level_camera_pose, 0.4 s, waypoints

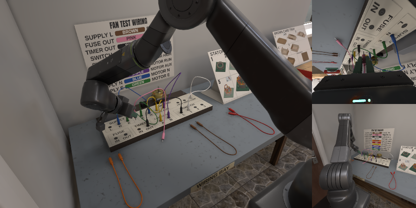R -131 391 613, 36 72 59, -85 -1 53, 10. Base. Camera 1335, -4 49 87, 100 9 0
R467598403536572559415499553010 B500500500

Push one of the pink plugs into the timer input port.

R469609406536572559415499552000
